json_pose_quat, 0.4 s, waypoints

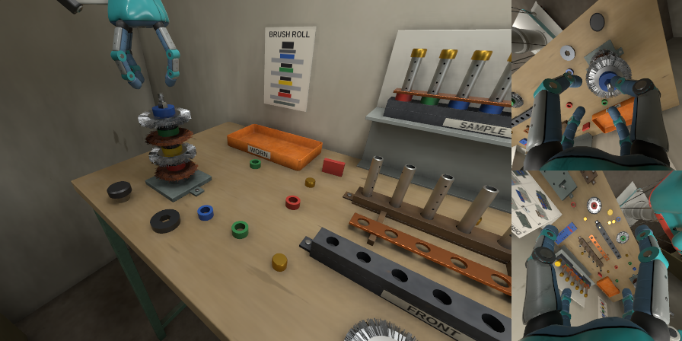R 354 -270 558, 0 0 -100, 0 100 0, 126, tips 0 -73 123, 72 0 123, 0 72 123, -72 0 123. L 441 394 238, -1 -1 -100, -4 100 -1, 57, tips 0 35 123, 36 0 123, 0 -35 123, -35 0 123. Base. Head 28 31. Camera 155 42 304, 75 40 -52, 47 -88 0
{"right": {"position": [0.354, -0.270, 0.558], "rotation": [0.001, 0.000, -1.000, 0.000], "gripper": 0.126, "thumb": [0.000, -0.073, 0.123], "index": [0.072, 0.000, 0.123], "middle": [0.000, 0.072, 0.123], "ring": [-0.072, 0.000, 0.123]}, "left": {"position": [0.441, 0.394, 0.238], "rotation": [0.004, 0.020, -1.000, 0.007], "gripper": 0.057, "thumb": [0.000, 0.035, 0.123], "index": [0.036, 0.000, 0.123], "middle": [0.000, -0.035, 0.123], "ring": [-0.035, 0.000, 0.123]}, "base": [0.000, 0.000, 0.000], "head": [0.486, 0.549]}

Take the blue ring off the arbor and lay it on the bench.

{"left": {"position": [0.462, 0.409, 0.198], "rotation": [0.004, 0.033, -0.999, 0.007], "thumb": [0.000, 0.035, 0.124]}, "head": [0.483, 0.549]}
